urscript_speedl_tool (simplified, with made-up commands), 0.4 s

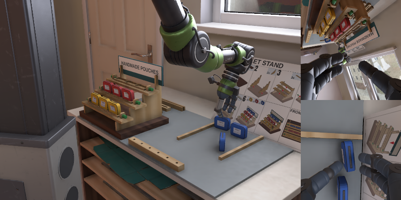R 272 471 1198, 2 94 34, 67 -26 69, 26, tips 0 -22 145, 12 21 146, -12 21 147. L -424 245 1410, 92 38 -10, 27 -41 87, 25, tips 0 22 146, 12 -20 147, -12 -20 147. Base. Camera 1419, -1 33 94, 100 3 0

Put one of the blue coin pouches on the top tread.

right: speedl(in_tool([-0.001, -0.003, -0.001, 0.00, 0.00, 0.00]), a=5)
right: rq_move(202)
right: set_thumb([0.000, 0.000, 0.000])
right: set_index([0.000, 0.000, 0.000])
right: set_middle([0.000, 0.000, 0.000])
left: speedl(in_tool([-0.001, -0.002, -0.002, 0.00, 0.00, 0.00]), a=5)
left: rq_move(205)
left: set_thumb([0.000, 0.000, 0.000])
left: set_index([0.000, 0.000, 0.000])
left: set_middle([0.000, 0.000, 0.000])
set_base([0.000, 0.000, 0.000])
